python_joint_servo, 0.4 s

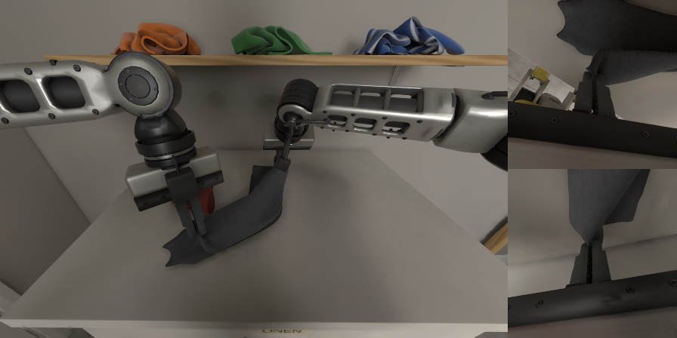R joints 104 25 -96 92 -113 76 -109, 582 -78 884, 61 -1 -79, 1 100 -1, 4. L joints 112 39 -92 117 119 -88 108, 326 93 884, -13 -12 -98, 50 -87 4, 4. Torso joints 224. Base. Head 0 32. Camera 130 0 1119, 85 0 -53, 0 -100 0
right.servo_j([1.821, 0.442, -1.671, 1.608, -1.967, 1.329, -1.903])
right.gripper.move(0.004)
left.servo_j([1.950, 0.686, -1.600, 2.048, 2.078, -1.532, 1.887])
left.gripper.move(0.004)
torso.move(0.224)
base.move(0.000, 0.000, 0.000)
head.move(-0.001, 0.560)

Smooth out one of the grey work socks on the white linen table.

right.servo_j([1.785, 0.375, -1.687, 1.535, -1.997, 1.298, -1.892])
left.servo_j([1.911, 0.743, -1.625, 2.052, 2.028, -1.530, 1.826])
